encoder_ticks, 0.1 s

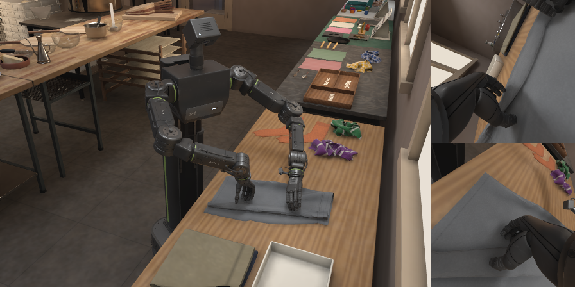R joints 78 21 -101 80 99 -63 -61, 496 -41 848, 13 -28 -95, -41 86 -31, 49, tips 13 9 105, 18 70 105, 3 70 105, -11 70 102, -23 72 92. L joints 57 38 -78 76 71 -18 -30, 642 124 846, 44 -6 -90, -47 84 -28, 49, tips 12 -8 104, 17 -70 105, 3 -70 105, -11 -70 102, -23 -72 92. Torso joints 744. Base. Camera 1519 -800 1836, -74 46 -49, 52 85 1
2936,2292,897,2953,3169,1332,1350,49,13,9,105,18,70,105,3,70,105,-11,70,102,-23,72,92,2694,2478,1162,2918,2858,1839,1711,49,12,-8,104,17,-70,105,3,-70,105,-11,-70,102,-23,-72,92,744,0,0,2048

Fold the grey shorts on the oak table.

2933,2301,901,2953,3172,1335,1337,48,13,8,104,18,70,105,3,70,105,-10,70,102,-24,71,92,2699,2469,1157,2904,2894,1846,1677,49,12,-8,104,18,-71,105,3,-70,105,-11,-70,102,-23,-72,92,744,0,0,2048
